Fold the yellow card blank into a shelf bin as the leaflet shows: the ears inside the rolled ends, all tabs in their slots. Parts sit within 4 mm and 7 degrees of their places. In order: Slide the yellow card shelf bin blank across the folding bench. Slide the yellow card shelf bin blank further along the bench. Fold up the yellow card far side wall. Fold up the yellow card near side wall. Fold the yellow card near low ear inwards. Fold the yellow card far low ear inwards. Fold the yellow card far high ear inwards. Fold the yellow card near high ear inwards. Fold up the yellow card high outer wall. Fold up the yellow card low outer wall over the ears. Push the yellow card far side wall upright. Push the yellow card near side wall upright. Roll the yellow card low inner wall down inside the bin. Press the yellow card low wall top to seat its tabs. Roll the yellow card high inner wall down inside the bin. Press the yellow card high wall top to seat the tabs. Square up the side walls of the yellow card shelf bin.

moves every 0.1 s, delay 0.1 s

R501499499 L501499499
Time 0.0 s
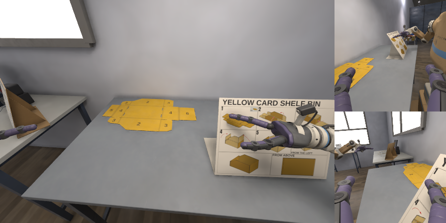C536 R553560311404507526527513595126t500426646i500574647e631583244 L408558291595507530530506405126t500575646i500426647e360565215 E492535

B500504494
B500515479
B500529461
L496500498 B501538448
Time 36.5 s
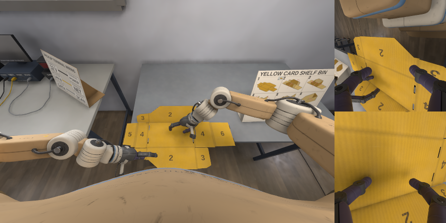C558 R515650314459591502409459500069t500457646i500543647e591574291 L479641274564576510423564503070t500544646i500458646e377574266 E500557

L524528478e522528493
Rt500490501 L530522494
L534516507
L536514511
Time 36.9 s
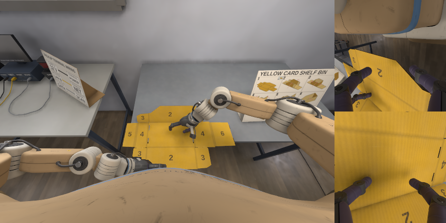C558 R515650314459591502409459500069t500458646i500543647e591574292 L489652268564576509423564503070t500544646i500458646e386586263 E500557

L529500509
L517473507t500498500
L508455510t500497500
L503452517t500496500
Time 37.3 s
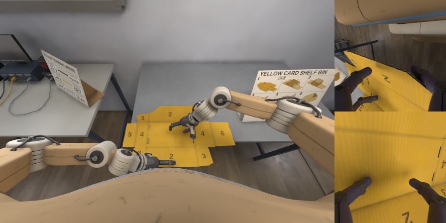C558 R515650314459591502409459500069t500458646i500543647e591574292 L499648271564576509423564503072t500546646i500458646e396590268 E500557

L501456526500500501500t500496500
L500464534t500496500e508466539
L500473541
L500483545
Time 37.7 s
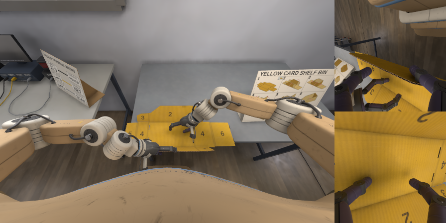C558 R515650314459591502409459500069t500458646i500543647e591574291 L499633283564576509423564502069t500544646i500458646e399581281 E500557

L500493542
L499500537
L499502526
L499501515
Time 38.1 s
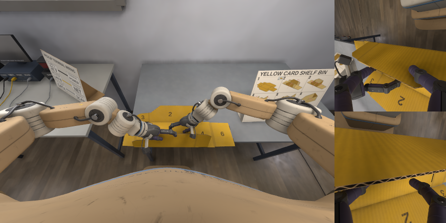C558 R515650314459591502409459500069t500458646i500543647e591574291 L499631298564577508423564502068t500542646i500458646e400574288 E500557

L497497495
L493493472t500500501
L492497456t500501501
L495506452t500503501e493514486
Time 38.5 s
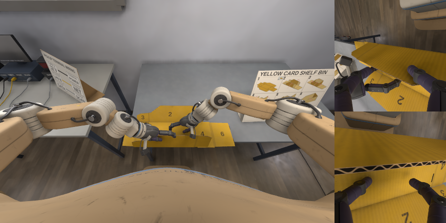C558 R515650314459591502409459500069t500458646i500543647e591574291 L498630293564577509423564502066t500541646i500458646e399574287 E500557

L494512454t500503500
L485515456
L482512466
L489505483
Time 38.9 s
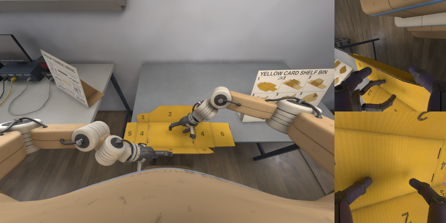C558 R515650314459591502409459500068t500458646i500543647e591574291 L493635275563577509423563502069t500544647i500458646e394580278 E500557

Rt500489501
hold
hold
hold
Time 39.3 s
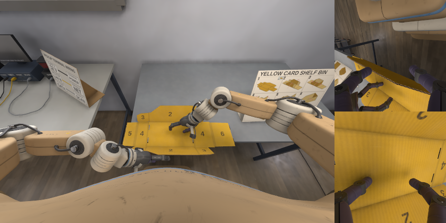C558 R515650314459591502409459500068t500458646i500543647e591574291 L492636273563577509423563503070t500544647i500458646e391582274 E500557

hold
L502500499
Rt500488501
hold
Rt500488500
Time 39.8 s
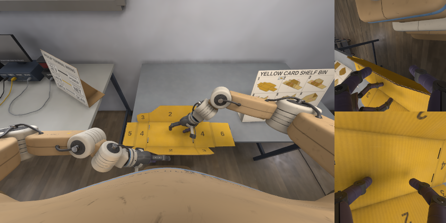C558 R515650314459591502409459500069t500458646i500543647e591574291 L492636273563577509423564503070t500544647i500458646e391582274 E500557

L500499500
L497500500499499500500
L479506503495495498500
L460513506491490495500
L449516512490488494500
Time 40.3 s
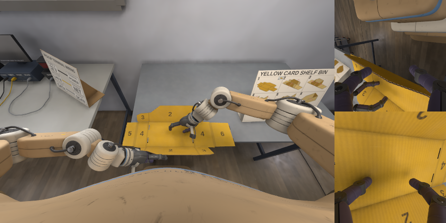C558 R515650314459591502409459500069t500458645i500543647e591574291 L486638273564576508424565496070t500544647i500458646e387581271 E500557

Rt500488501 L450517517490487494500
L455517526489487494500
Rt500489501 L464514533490489495500
L480500538494493497500e498488510
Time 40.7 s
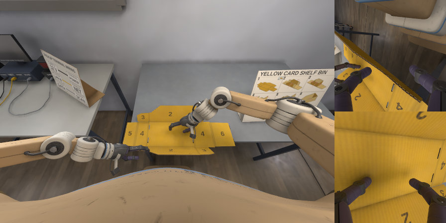C558 R515650314459591502409459500069t500457646i500543647e592574291 L467645283569572509433569472070t500544647i500457646e372572258 E500557

L498486539
L514479534504504501500
L524478528508508502500
Rt500489501 L535483519511510502500t500499499
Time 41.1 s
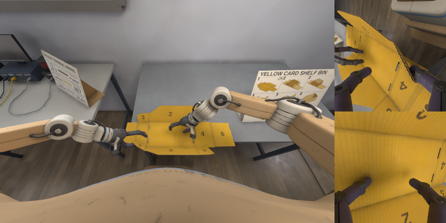C558 R515650314459591502409459500069t500457646i500543647e592574291 L467640298570571509434569472071t500545646i500457646e373569264 E500557

L542490510512511502500
Rt500490501 L543499496512512502500t500498499
L541506486511512501500t500498500
Rt500489501 L534511479508509501500
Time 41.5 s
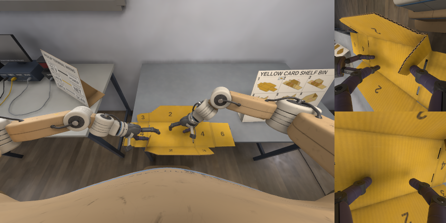C558 R515650314459591502409459500069t500458646i500543647e591574291 L483638300570571509429570495070t500544645i500457646e383573274 E500557

L523512479505504501500
L512508485503502500500
L503501494
L488490510e491487504
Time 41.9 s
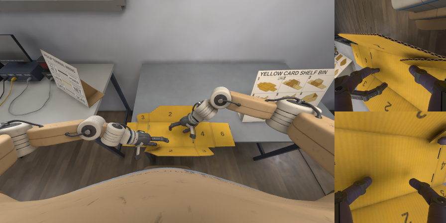C558 R515650314459591502409459500069t500458646i500543647e591574291 L491642294570571509429570505069t500543646i500457646e389580275 E500557

L474482520
L462484518
L457493510t500501500
L456499515503503500500
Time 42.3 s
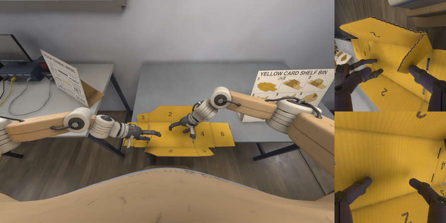C558 R515650314459591502409459500069t500458646i500543647e591574291 L479637300570571509429570504069t500543646i500457646e382573274 E500557

L459503524507505501500
L462506533509506502500
L466507538509507502500
L473508542508507502500
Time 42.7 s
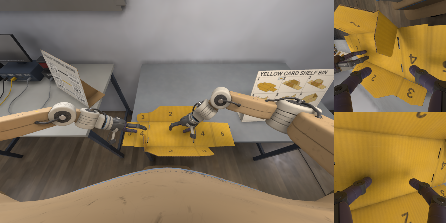C558 R515650314459591502409459500069t500458646i500543647e592574291 L462639311570571511428568516070t500543646i500457646e375566270 E500557

L478509545508507502500
L487511546509507502500
L498513545509507502500
L519514532509506502500e532506527
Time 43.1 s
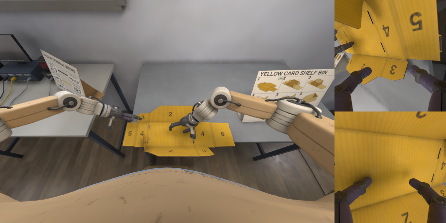C558 R515650314459591502409459500069t500458646i500543647e592574291 L454644330570570512430564532070t500543646i500457646e381566277 E500557

L535511516509505502500
L530499490506503502500
L516485470502500501500
L513477464497495500500
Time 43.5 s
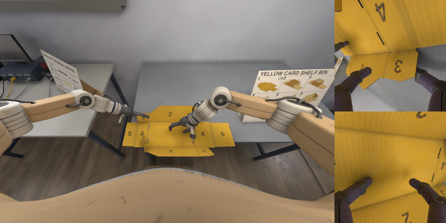C558 R515650314459591502409459500068t500458646i500543647e591574291 L464646333569571514431559543070t500544646i500457646e389568284 E500557

L522477468492492498500
Rt500489500 L533482479489490497500
L541489489488489498500
L544497501488488498500t500498501
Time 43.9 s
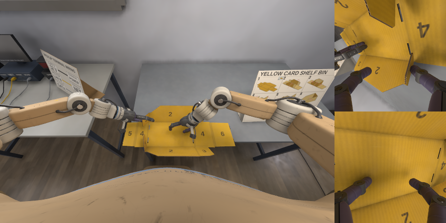C558 R515650314459591502409459500069t500458646i500543647e592574291 L475638322569571514428564527071t500545646i500457646e384568280 E500557

L540504511489489497500
L532510517492492498500
Rt500489501 L524512518495495499500
L512508512
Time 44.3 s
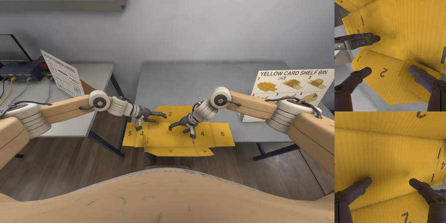C558 R515650314459591502409459500069t500458645i500543647e591574291 L490641327569571514428569507069t500543647i500457646e397573286 E500557

L502501503t500499499
L487490490
R501504497 L473481479t500500499e466488487
R501487497 L462484481t500501500
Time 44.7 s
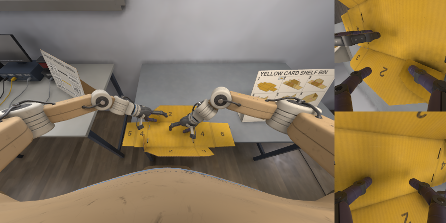C558 R515650314459591502409459500068t500458646i500543647e591574291 L488640327569571514428569506068t500542646i500457646e399573287 E500557

R504469496 L459489490500500500500
R515458497503498504500t500501500 L472478491501500503500t500501500
R530459497506495506500t500507500 L490464486501499507500
R543466501507494507500t500508500 L509465483502498512500
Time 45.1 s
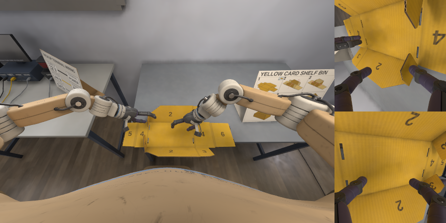C558 R519638313456590504410456497077t500450646i500543647e597570291 L475632321567573515426567506069t500543646i500457646e385567280 E500557

R550476505507494506500 L523476484503497517500
R551487511506494506500 L530495488504497519500
R551495515506494506500 L531510492505497520500
R548504520507494506500 L527521494505497520500
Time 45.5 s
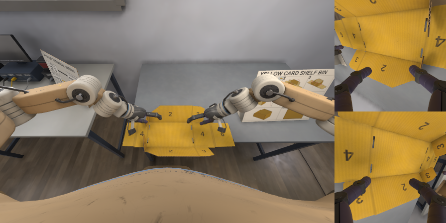C558 R538629317448585508415449485071t500456646i500543647e616563281 L482626316548585521412548505069t500543646i500457646e393562290 E500557

R545511524507495506500 L523526495505497520500e571499524
R537518527507495506500 L518529496505497519500e571498515
R527524530507494506500 L514531497505497520500e571495509
R509529531508494506500 L510533497505496520500e571494502
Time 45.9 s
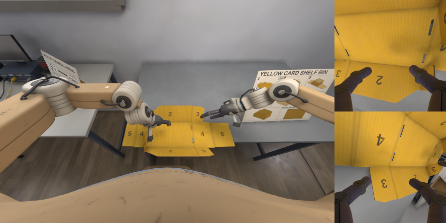C558 R556635327440579511422444473071t500456646i500543647e623562274 L491638315521593529402521504069t500543646i500457646e420562300 E500557

R491531528508495505500 L507532498504496518500e564500494
R472525516508495504500 L503526499503498511500e540506491
R460517504507495504500 L500521498
R470507497505497503500 L498517498
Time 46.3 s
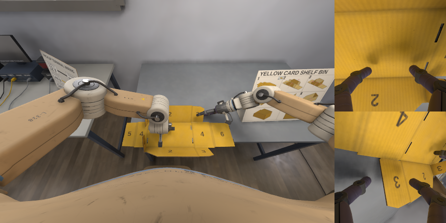C558 R550647337432572514430441460071t500456646i500543647e613568280 L492651315500594534400500500069t500543646i500457646e444562298 E500557

L499515498500500500500
L500509498
R500499499 Li500499502
Lt500498501i500497502
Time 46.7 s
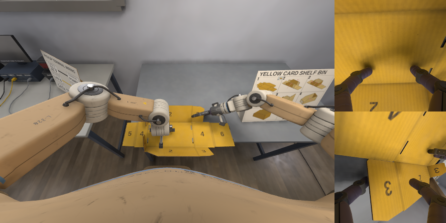C558 R545648337430570515431441457071t500456646i500543647e611572281 L493655316500594535400500500070t500545645i500459645e446565298 E500557

hold
Lt500497501i500496502
hold
Lt500497501i500496503
R500498500 Li500495503
hold
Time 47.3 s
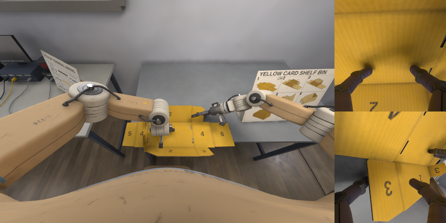C558 R545648337431570515431441458071t500456646i500543647e611572281 L493655316500594535400500500069t500545646i500459646e445565298 E500557

Lt500496500i500494502
R499499499
Li500493502
R497494490
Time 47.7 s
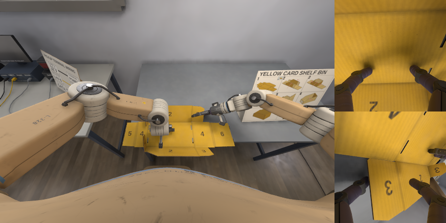C558 R545648337431570515431441458071t500456646i500543647e611572281 L493655316501594535400501500069t500544646i500459646e445565298 E500557

R494486475 Li500493502
R489479466498503500500 Lt500496500
R482475467494506501500 Li500492502
R471477475491509503500e507498494
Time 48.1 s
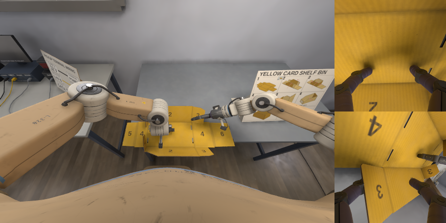C558 R542643327431571516430441461071t500455646i500543647e617571275 L493655316501594535400501500069t500544646i500459646e445565298 E500557

R462483485489511503500t500502499
R457492496488511503500t500504499 Li500491502
R457501507488511503500 Lt500496500
R462508515490510503500t500504500
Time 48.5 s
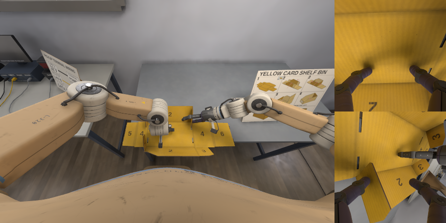C558 R527637323431571515428433482072t500455646i500543647e616572276 L493654316501594535400501501069t500544646i500458647e445564298 E500557

R472512518494507501500 Lt500496500
R483511515497504501500 Li500491501
R492506508 Li500490501
R505496497
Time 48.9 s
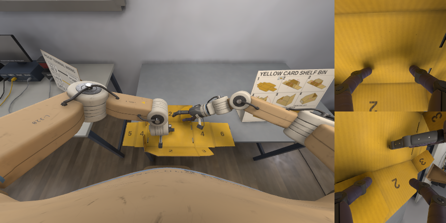C558 R517642330431570515428430495069t500458646i500543647e604577282 L493654316501594535400501501069t500543646i500458647e445564298 E500557

R520484484
R534481480t500499500
R542487486
R543496488498501500500 Lt500497501
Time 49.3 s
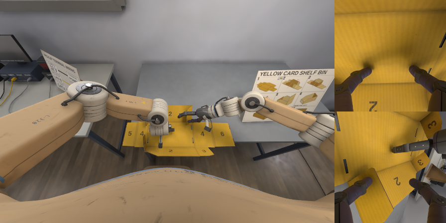C558 R527637325431571516428431495068t500458646i500543647e612575278 L493654316501594535400501501069t500543646i500458646e445564298 E500557

R542501482496503501500t500499500 Li500490502
R538503474494504501500t500499500
R535504469493505501500
R531506466492506502500 Li500489501
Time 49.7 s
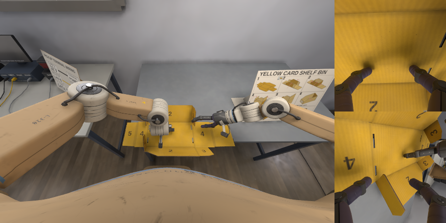C558 R543638316431571514429430502069t500457646i500543647e623570268 L493654316501594535400500500069t500544646i500458647e445564298 E500557

R527507463492506502500
R522508461493505501500
R517509459493505501500 Li500488501
R509510458493505502500
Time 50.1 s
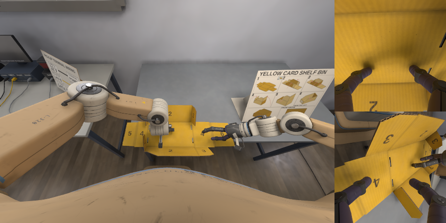C558 R555641301431571513431430516070t500457646i500543647e632565255 L493654316501594535400500500069t500543646i500458647e445564298 E500557

R498511458493505502500 Lt500497500
R483511466492506501500
R467509483493506501500e491517505 Li500488501
R465501503494504501500
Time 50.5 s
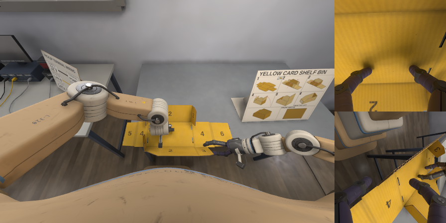C558 R552646286430571511434431530070t500457646i500543647e635564247 L492654316501594535400500500069t500543646i500458647e445564299 E500557

R479488524 Li500488501
R487480533501498500500 Li500488501
R482476533506494499500 Lt500498500
R471478525510491498500
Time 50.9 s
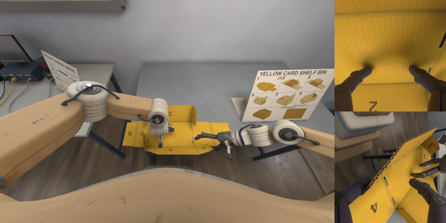C558 R543642295430570510435431531071t500455646i500543647e631569255 L493654316501594535400500500069t500543646i500458646e445564298 E500557

R461484515512489498500 Li500487501
R456493503512488499500
R457502492512488499500t500503501
R463509484510490499500t500504501 Lt500498500
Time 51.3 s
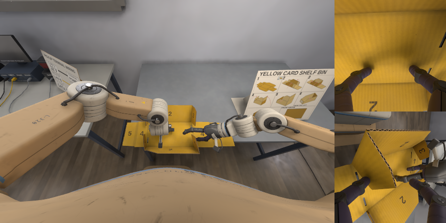C558 R527637300430570510430429509072t500455646i500543647e623574265 L493654316501594535400501500069t500543646i500457646e445564298 E500557

R471514479507493499500 Li500487501
R482512482504497499500t500503500
R492506490
R505496502500500500500 Li500486501
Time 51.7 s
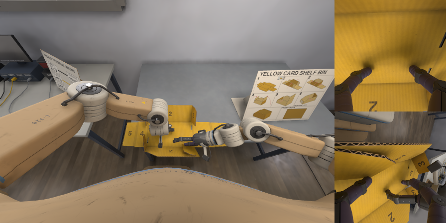C558 R517642293430571511429430496069t500458647i500543647e616582265 L493654316501594535400501501069t500543646i500457646e445564298 E500557

R519484515
R533481519t500499500
R542487512 Lt500499500
R542488504502501499500t500498500
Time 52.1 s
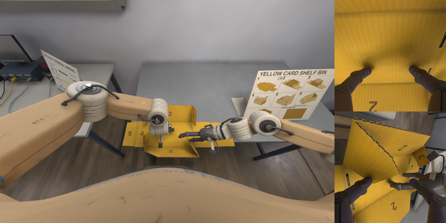C558 R527637299430571511429430496068t500458646i500543647e621577265 L493654316501594535400501501069t500543646i500457646e445564298 E500557

R536481501506503496500
R530477500510504493500
R529479497514506491500
R529486494515507490500
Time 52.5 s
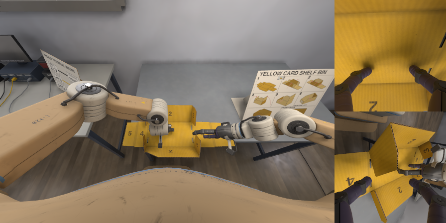C558 R542629299436574521424436493070t500457646i500543647e631566258 L493654316501594535400501501069t500543646i500457646e445564298 E500557

R529491492515507490500 Lt500499501i500485501
R529495490515507490500
R527500488515507490500
R525505487516507490500
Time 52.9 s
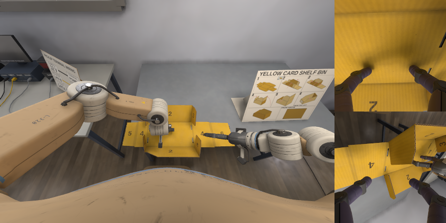C558 R554627297450575543414450488070t500457646i500543647e638557246 L493654316501594535400501500069t500543646i500457646e445564298 E500557

R524509487516507489500
R522513487515507489500
R520517487516508489500e489535477
R517521488517508489500e482545474
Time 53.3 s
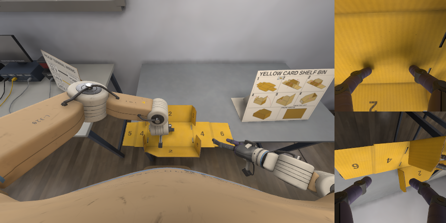C558 R565631292466570562407466488070t500457646i500543647e639557236 L493654316501594535400501500069t500543646i500457646e445564298 E500557

R514523488517508488500 Li500484501
R510525488516508489500
R505526489516508489500
R501527491517508489500
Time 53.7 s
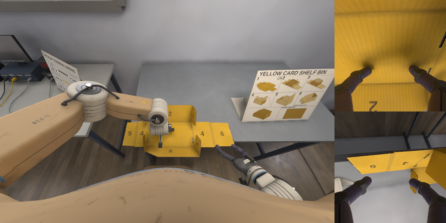C558 R571641287483558579402483492070t500457646i500543647e631574225 L493654316501594535400501500069t500543646i500457647e445564299 E500557

R498527492517508489500e456539467 Lt500501500
R496527494516507490500e450534465 Lt500501500
R495528495515508489500e443532467
R494529497514507490500e439529477
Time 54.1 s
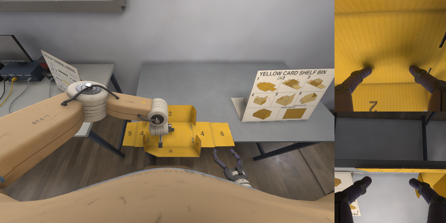C558 R572652285500539592400500500070t500457646i500543647e613590212 L493654316501594535400501501069t500543646i500458647e445564299 E500557

R492533500512506491500e434527485 Li500483500
R492527501507504494500e446519494
R495515500
R499504500
